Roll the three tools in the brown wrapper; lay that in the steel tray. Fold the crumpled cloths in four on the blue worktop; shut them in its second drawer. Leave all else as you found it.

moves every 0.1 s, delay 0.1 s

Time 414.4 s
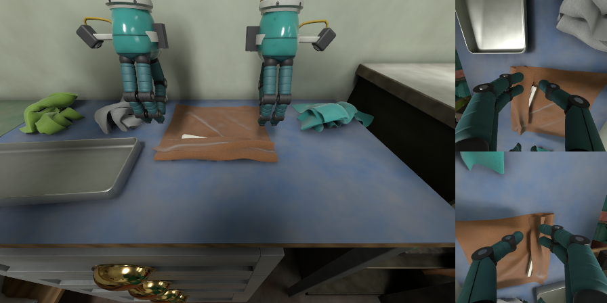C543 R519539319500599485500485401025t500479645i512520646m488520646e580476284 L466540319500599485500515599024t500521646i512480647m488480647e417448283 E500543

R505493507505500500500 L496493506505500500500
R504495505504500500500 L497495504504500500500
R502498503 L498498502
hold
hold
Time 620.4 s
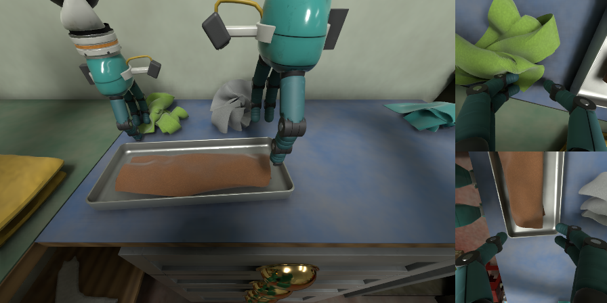C543 R516533296500600500497500600079t500451646i512548647m488547647e589473281 L450553324500600504520504402036t500528646i512474646m488476647e411446280 E500543

Li500505500m500504500
Lt500494498i500503499m500504499
Lt500484494i500509497m500512496
Lt500478490i500515494m500517493
Lt500486494i500511496m500512496
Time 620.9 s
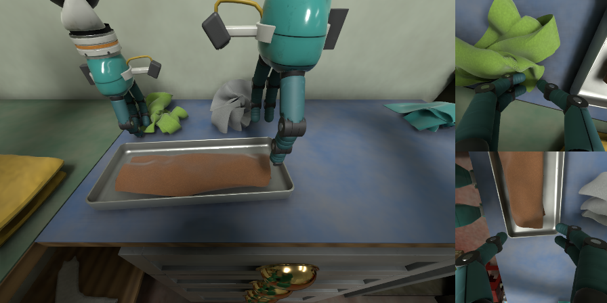C543 R516533296500600500497500600079t500451646i512548647m488547647e589473281 L450553324500600505520505402006t500511642i512486645m488490645e411446280 E500543

Lt500497499i500505499m500504499
L500500501t500503503i500500501m500499502
Lt500504504i500499502m500498502
L500500501t500505503i500497502m500498502
L500500501
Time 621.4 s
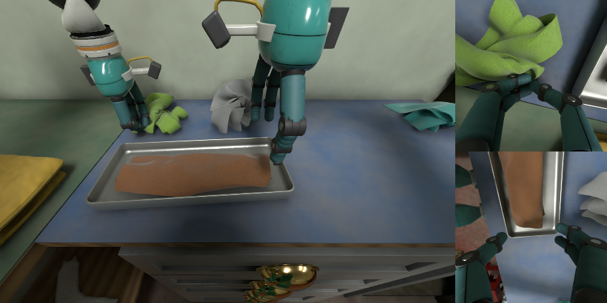C543 R516533296500600500497500600079t500451646i512548647m488547647e589472281 L450553325500600505520505402000t500506642i512492644m488494644e411446280 E500543

L500500502t500502501m500499501
Lt500502501m500499501
Li500498501
Lt500502501m500498501
Li500498501
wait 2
Lt500497499i500501500m500502499
L501501501t500491496i500506498m500506497
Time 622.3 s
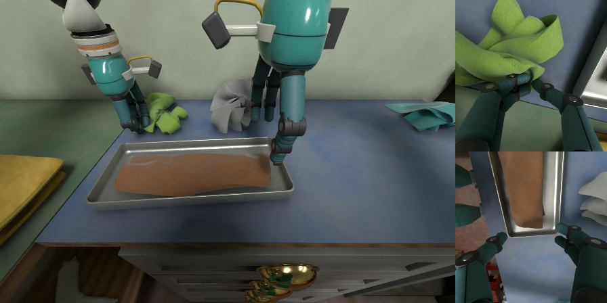C543 R516533296500600500497500600079t500451646i512548647m488547647e589472281 L450553325500600505520505402002t500510644i512490645m488493646e411446280 E500543

Lt500485493i500511496m500511495
Lt500487493i500511495m500511495
Lt500489495
Li500510496
L500499500
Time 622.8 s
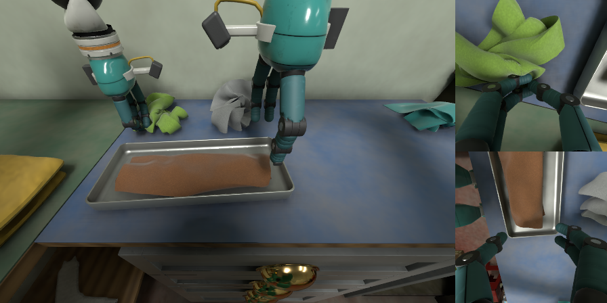C543 R516533296500600500497500600079t500451646i512548647m488547647e589472281 L450553325500600505520505402000t500503642i512493645m488498643e411447280 E500543

Lt500490495m500508497
hold
Li500511495
Lt500490495m500509496
Lt500489495
hold
Lt500489494i500512495
Lt500489494
L500499500m500510496
L500498500
L501495500m500510495
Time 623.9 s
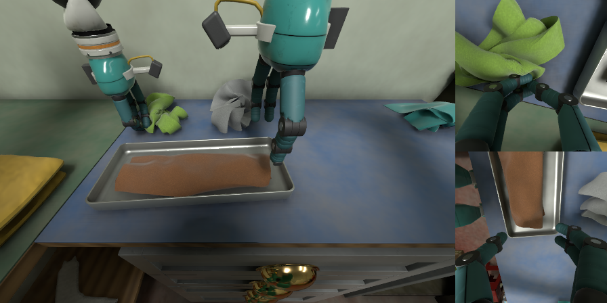C543 R516533296500600500497500600079t500451646i512548647m488547647e589472281 L450553325500600505520505402000t500503642i512494645m488499644e411446280 E500543

L501493500t500488494
L501491500
L501491499i500512494
L501491500m500510495
L501491500e502492499
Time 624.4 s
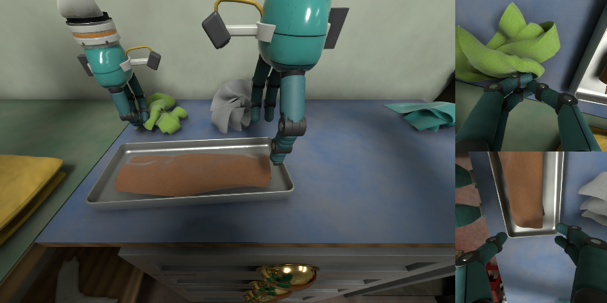C543 R516533296500600500497500600079t500451646i512548647m488547647e589472281 L451549325500600505520505402000t500502642i512494645m488499645e410444279 E500543

L501491500
L502492500
L501493500
L501494500
L501496500
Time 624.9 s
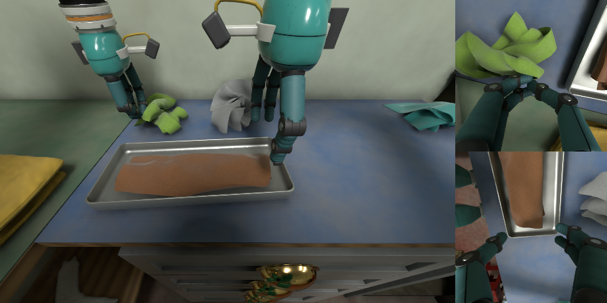C543 R516533296500600500497500600079t500451646i512548647m488547647e589472281 L451544325500600505520505402000t500502642i512494645m488499645e410440278 E500543

hold
hold
hold
L500497501
L501494501
L502489502
